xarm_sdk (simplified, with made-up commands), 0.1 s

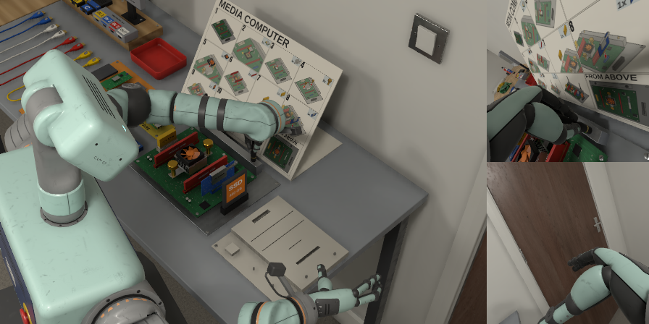R 440 -177 257, 72 60 -34, 67 -74 11, 81, tips 13 -10 103, 18 89 104, 3 90 105. L 538 329 84, 0 0 -100, -21 -98 0, 1, tips 13 -32 103, 18 -48 106, 3 -45 105. Base. Camera -85 -733 1306, 34 61 -72, 88 -48 1
right.set_servo_cartesian([440.1, -177.0, 256.8, 161.7, -68.7, 59.3])
right.set_gripper_position(850)
right.move_thumb(12.6, -10.3, 103.3)
right.move_index(17.8, 89.0, 104.3)
right.move_middle(3.4, 89.6, 105.3)
left.set_servo_cartesian([538.0, 328.6, 84.3, -179.8, 0.0, -11.9])
left.set_gripper_position(15)
left.move_thumb(13.4, -32.5, 103.5)
left.move_index(17.9, -47.9, 105.6)
left.move_middle(3.2, -45.2, 104.6)
base.move(0.0, 0.0, 0.0)

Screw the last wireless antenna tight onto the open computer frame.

right.set_servo_cartesian([439.7, -177.1, 257.0, 161.7, -68.8, 59.4])
left.set_servo_cartesian([536.5, 328.1, 84.4, -179.8, 0.0, -25.9])
left.set_gripper_position(0)
left.move_thumb(13.4, -41.2, 99.8)
left.move_index(17.0, -38.2, 101.8)
left.move_middle(3.3, -42.4, 103.7)
